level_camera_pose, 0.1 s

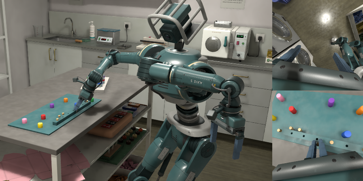R -305 662 1639, -51 86 -2, -5 -1 100, 10. L 312 503 943, 0 100 0, -39 0 92, 110. Base. Camera 706, 1 32 95, 100 -4 0
R424666660449586498495499600010 L578626486500600500461500592110 B500500500

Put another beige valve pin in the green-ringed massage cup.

R424664660449586498495499600000
